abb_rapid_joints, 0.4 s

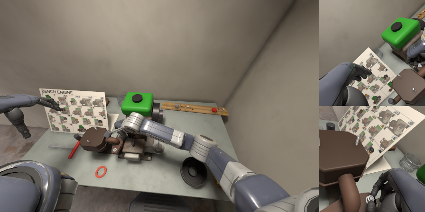R joints -18 50 -61 75 33 -63 39, 385 256 108, -18 18 -97, 72 70 -1, 2, tips 17 34 106, 19 58 107, 7 43 66, -9 41 58, -21 40 53. L joints 102 73 -39 110 95 -107 -7, 297 434 362, 0 0 -100, -99 17 0, 96, tips 15 12 123, 21 -106 124, 4 -106 125, -13 -107 122, -28 -104 102. Torso joints 553. Base. Head 5 47. Camera 112 8 674, 68 5 -73, 8 -100 0
T_ROB_R: MoveAbsJ [-17.6,49.8,-60.9,75.3,33.0,-63.2,39.3], vmax, fine, tool0;
T_ROB_R: g_MoveTo 1.8;
T_ROB_R: Set_thumb [17.2,34.2,106.3];
T_ROB_R: Set_index [18.9,58.5,107.1];
T_ROB_R: Set_middle [6.7,43.5,65.7];
T_ROB_R: Set_ring [-9.5,40.7,58.1];
T_ROB_R: Set_little [-21.1,40.1,53.1];
T_ROB_L: MoveAbsJ [102.2,72.5,-38.6,110.3,94.9,-107.0,-7.1], vmax, fine, tool0;
T_ROB_L: g_MoveTo 96.0;
T_ROB_L: Set_thumb [15.0,12.0,123.1];
T_ROB_L: Set_index [21.1,-105.7,124.2];
T_ROB_L: Set_middle [4.0,-106.2,125.3];
T_ROB_L: Set_ring [-12.5,-106.9,121.5];
T_ROB_L: Set_little [-28.1,-104.4,102.2];
Set_torso [553.2];
Set_base [0.0,0.0,0.0];
Set_head [4.6,47.0];

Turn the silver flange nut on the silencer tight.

T_ROB_R: MoveAbsJ [-19.2,48.5,-60.8,77.1,25.0,-66.1,50.2], vmax, fine, tool0;
T_ROB_R: g_MoveTo 4.5;
T_ROB_R: Set_thumb [16.6,31.8,106.4];
T_ROB_R: Set_index [17.9,61.2,107.2];
T_ROB_R: Set_middle [6.7,43.5,66.7];
T_ROB_R: Set_ring [-9.5,39.7,58.2];
T_ROB_R: Set_little [-20.9,39.9,53.1];
T_ROB_L: MoveAbsJ [102.1,72.6,-38.6,110.3,94.9,-107.0,-7.0], vmax, fine, tool0;
Set_base [0.0,0.2,0.0];
